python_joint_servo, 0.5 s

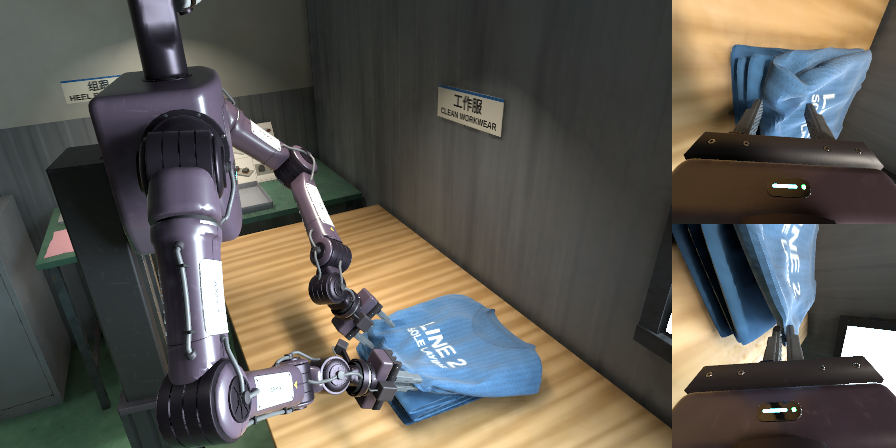R joints -5 43 -63 94 42 -14 129, 428 -176 111, 87 14 -47, 46 7 88, 6. L joints 48 17 -106 88 -29 -72 50, 414 10 96, 58 9 -81, 80 13 59, 60. Torso joints 945. Base. Camera 146 -860 842, 18 88 -44, 97 -23 -6
right.servo_j([-0.085, 0.743, -1.095, 1.645, 0.726, -0.251, 2.253])
right.gripper.move(0.006)
left.servo_j([0.843, 0.298, -1.848, 1.543, -0.511, -1.251, 0.873])
left.gripper.move(0.060)
torso.move(0.945)
base.move(0.000, 0.000, 0.000)

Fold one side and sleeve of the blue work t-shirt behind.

right.servo_j([-0.086, 0.743, -1.095, 1.645, 0.727, -0.249, 2.255])
right.gripper.move(0.000)
left.servo_j([0.832, 0.302, -1.831, 1.540, -0.523, -1.236, 0.869])
left.gripper.move(0.040)
